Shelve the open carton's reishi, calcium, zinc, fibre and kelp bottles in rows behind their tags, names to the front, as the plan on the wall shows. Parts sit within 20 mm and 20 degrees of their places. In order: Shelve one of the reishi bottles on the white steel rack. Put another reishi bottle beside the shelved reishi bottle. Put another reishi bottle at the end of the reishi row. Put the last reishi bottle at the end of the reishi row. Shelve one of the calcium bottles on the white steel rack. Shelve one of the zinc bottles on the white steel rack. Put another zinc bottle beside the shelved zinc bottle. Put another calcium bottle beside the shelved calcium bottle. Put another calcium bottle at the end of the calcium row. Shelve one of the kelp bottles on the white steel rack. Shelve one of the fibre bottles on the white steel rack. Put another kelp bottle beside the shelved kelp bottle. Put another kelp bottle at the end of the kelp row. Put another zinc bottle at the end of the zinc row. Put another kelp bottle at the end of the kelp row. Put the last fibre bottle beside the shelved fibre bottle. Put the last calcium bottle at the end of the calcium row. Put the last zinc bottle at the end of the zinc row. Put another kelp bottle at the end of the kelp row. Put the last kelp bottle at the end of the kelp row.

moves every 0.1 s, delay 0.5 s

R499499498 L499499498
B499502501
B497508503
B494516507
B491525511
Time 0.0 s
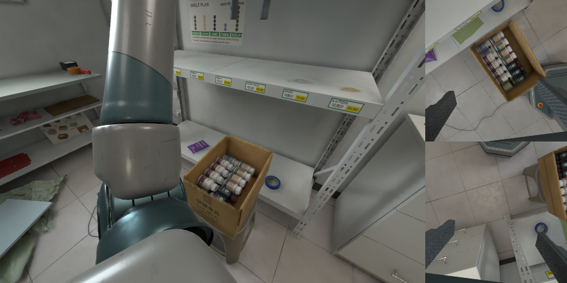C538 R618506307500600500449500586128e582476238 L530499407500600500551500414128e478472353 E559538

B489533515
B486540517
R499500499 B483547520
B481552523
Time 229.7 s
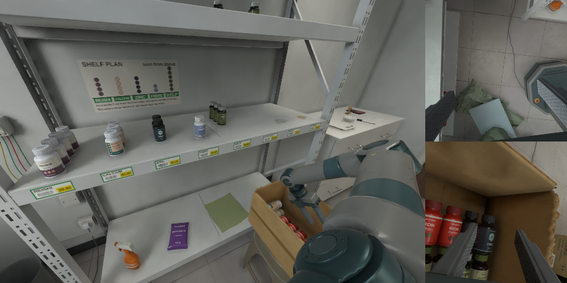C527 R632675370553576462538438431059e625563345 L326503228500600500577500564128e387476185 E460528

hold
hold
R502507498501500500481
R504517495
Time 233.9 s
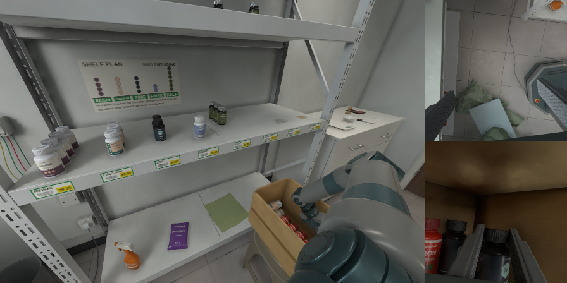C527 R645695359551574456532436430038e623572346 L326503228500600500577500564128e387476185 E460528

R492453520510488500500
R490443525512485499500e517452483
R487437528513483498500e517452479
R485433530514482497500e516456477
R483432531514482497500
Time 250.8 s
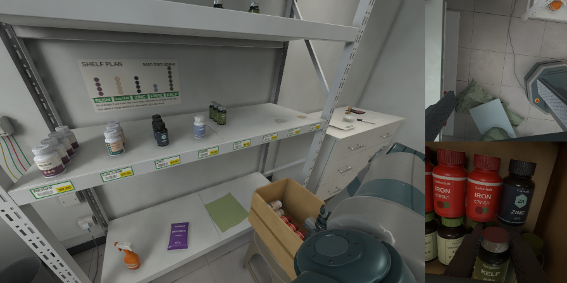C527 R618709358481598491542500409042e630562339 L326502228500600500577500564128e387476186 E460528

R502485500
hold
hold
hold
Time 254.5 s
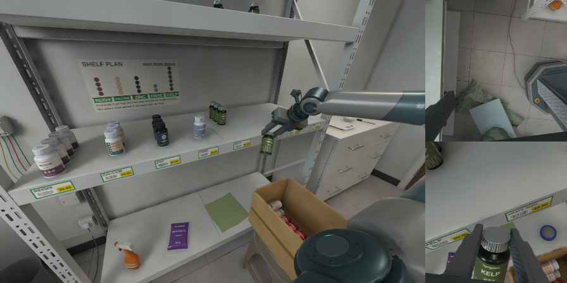C527 R567575423474571565595530505042e639523313 L326502228500600500577500564128e387476186 E460528

R446476545525491497500
R444484547524492497500
R445495548522493496500
R448505546520495496500
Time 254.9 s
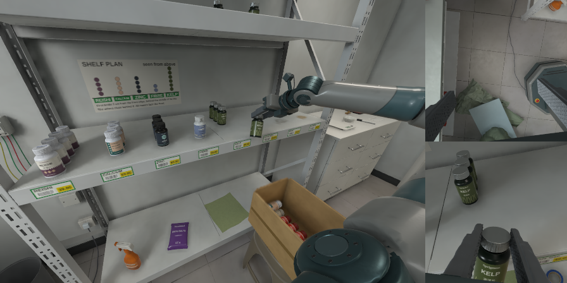C527 R554556431467554578594523524042e637525318 L326502228500600500577500564128e387476186 E460528

R458516540515496497500
R469522531510498498500
R480523521
R489520512503500499500
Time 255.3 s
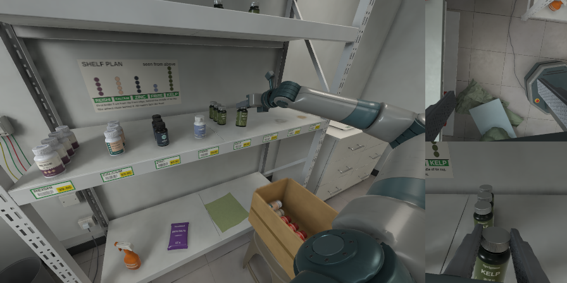C527 R537549446460534585592511538042e631540335 L326502228500600500577500564128e387476186 E460528

R494513505
hold
hold
R500500499
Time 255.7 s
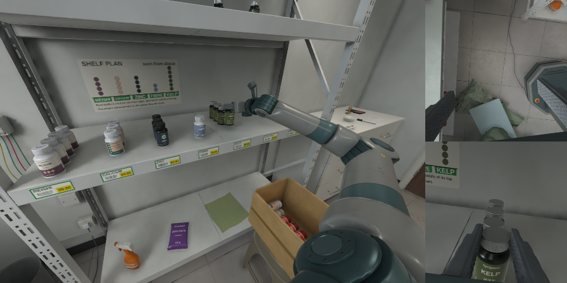C527 R524554458457522588590502543042e620563350 L326502228500600500577500564128e387476185 E460528

hold
hold
hold
R501498499500500500513
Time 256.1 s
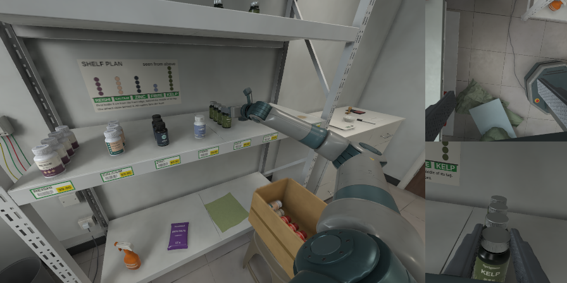C527 R522558461458521588590500543042e616568353 L326502228500600500577500564128e387476185 E460528

hold
hold
hold
R501499497
R505495490
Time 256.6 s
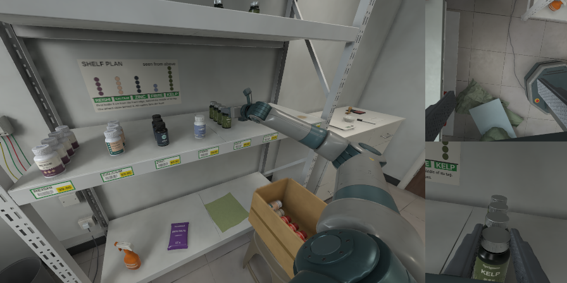C527 R522558461458521588590500543044e616568353 L326502228500600500577500564128e387476185 E460528

R509490480
R516487470
R522488461498500501500e533437466
R531495455495500502500e537424453
R540504451492500503500
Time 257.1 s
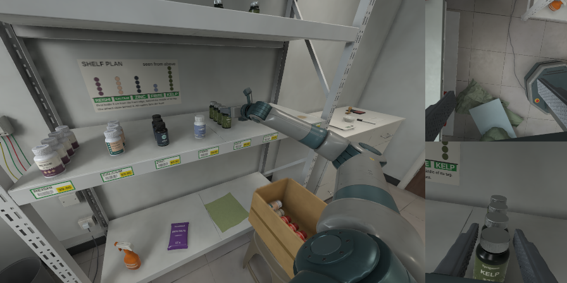C527 R522558461458521588590500543055e616568353 L326502228500600500577500564128e387476185 E460528

R548516451488499504500
R554526453485498506500
R557534456481497507500
R557539460479497508500
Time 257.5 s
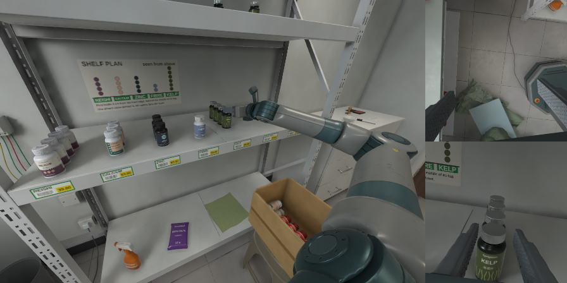C527 R527555452458521588590501543055e624556347 L326502228500600500577500564128e387476185 E460528

R555542465477497510500
R552545470477497511508
R547549476477498513500
R543554481478500514500e478463503
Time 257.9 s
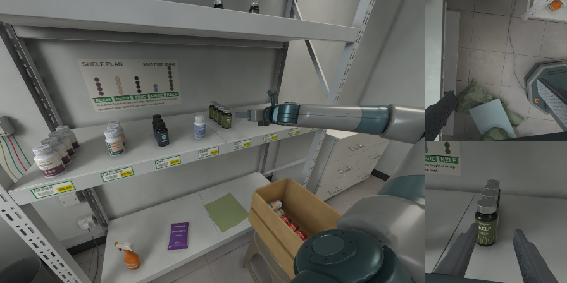C527 R541560438456529585590510543055e634533328 L326502228500600500577500564128e387476186 E460528

R538559485479502515500
R535563488480504516500
R532567489481505517500
R530569490482506517500
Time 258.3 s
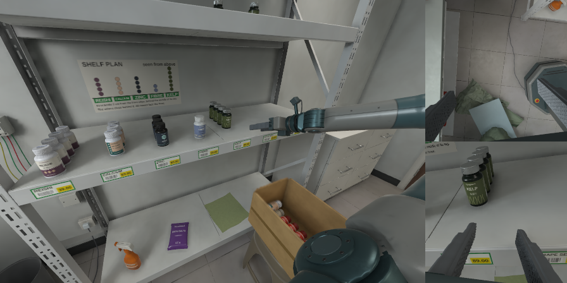C527 R558574427449543574586530542063e636516312 L326502228500600500577500564128e387476186 E460528

R528570489484508517500e507537524
R526570489485510517500
R525570488486511517500
R524570488487513516500
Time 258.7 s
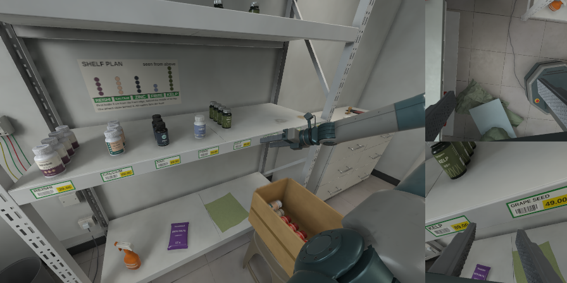C527 R570593423442550565579553530063e632508313 L326502228500600500577500564128e387476186 E460528

R522570487487515515500
R520571486488517513500
R518571485488518512500
R517570485488520510500
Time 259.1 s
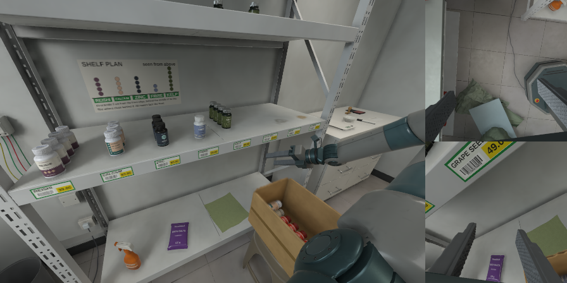C527 R579615420438549561569571513063e633518321 L326502228500600500577500564128e387476186 E460528

R515568485487521508500
R513566485486522506500
R512564486486522504500
R510561487485521503500
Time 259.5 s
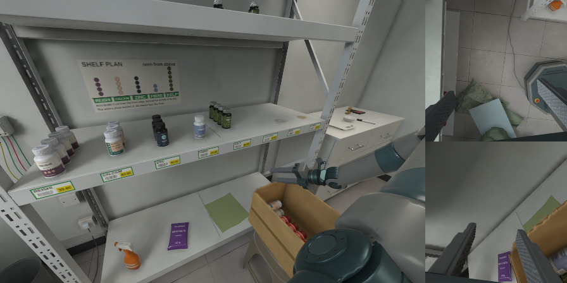C527 R586638416439547564556582492063e636533326 L326502228500600500577500564128e387476186 E460528

R508555488485520502500
R507548490485518501500
R505539492487515500500
R504529494489511499500
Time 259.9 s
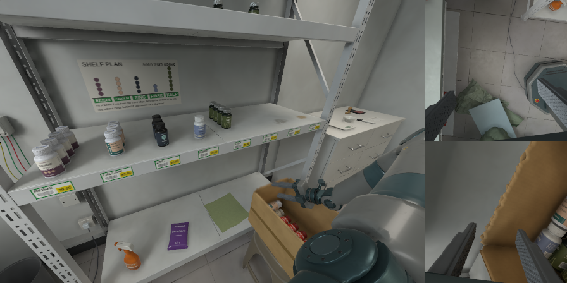C527 R590659412449551569543585469063e635546331 L326503228500600500577500564128e387476186 E460528

R502518496493507499500
hold
hold
R500500499
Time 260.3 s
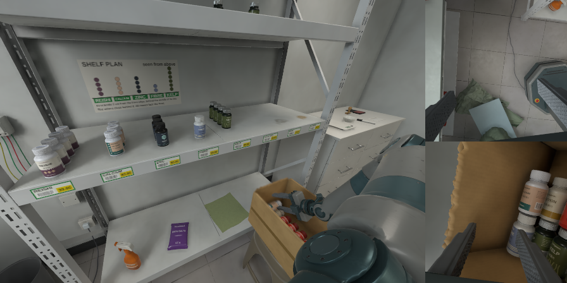C527 R593677408463561570532579448063e632555337 L326503228500600500577500564128e387476186 E460528

hold
hold
R499507502498500499482
R497517506496500498500
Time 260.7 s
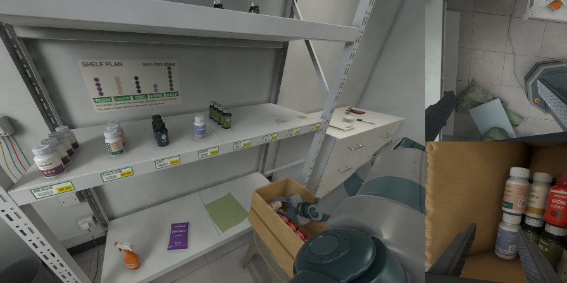C527 R594683407469567568528575440063e631558339 L326503228500600500577500564128e387476186 E460528

R495529510493500497500
R493536514492500496500
R492539517492500496500
R492538518493501497500
R492533517495501498500
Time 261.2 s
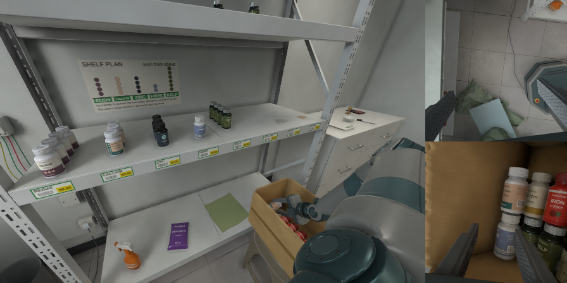C527 R594684408469568567529574439044e630558339 L326503228500600500577500564128e387476186 E460528

R493527516
R494520514499500499500
R495516512
R496512510
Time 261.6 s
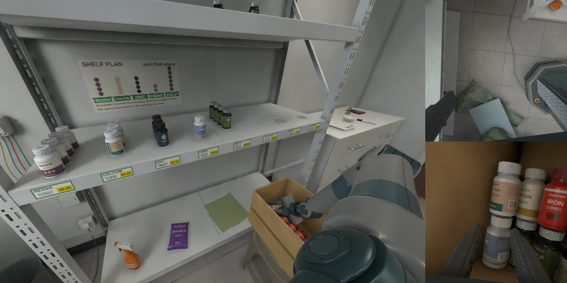C527 R591696412471574561531567433045e627566343 L326503228500600500577500564128e387476186 E460528

R496511508
R497510508
R496509507
R498506505
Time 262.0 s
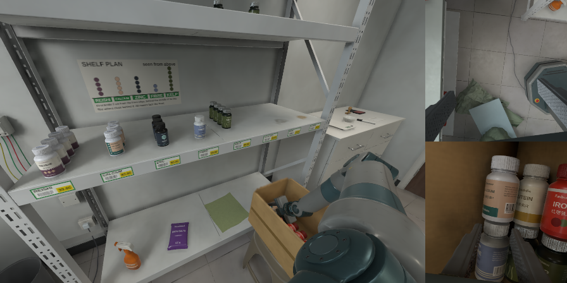C527 R589705417473577558532564430045e622574347 L326503228500600500577500564128e387476185 E460528

hold
hold
R499503501500500500460
R499503501500500500460
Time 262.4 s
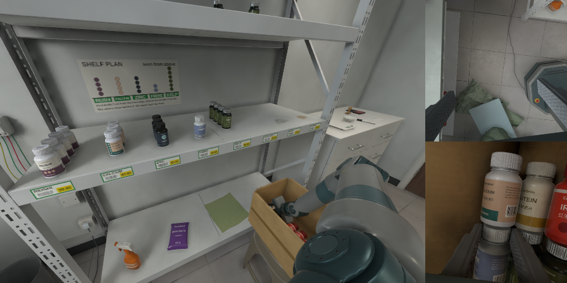C527 R588709420473577558532564430045e619579349 L326503228500600500577500564128e387476186 E460528

R499502501500500500460
R499501501500500500490
R500500501500500500490
R500498500500500500490
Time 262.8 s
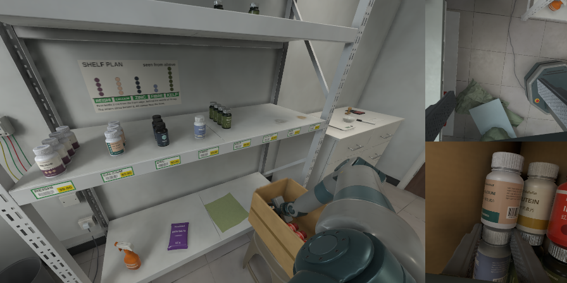C527 R588709422473576559532565431044e618580350 L326503228500600500577500564128e387476186 E460528

R501493499
R502486498
R503477496
R505469495
R507467495
R509469497
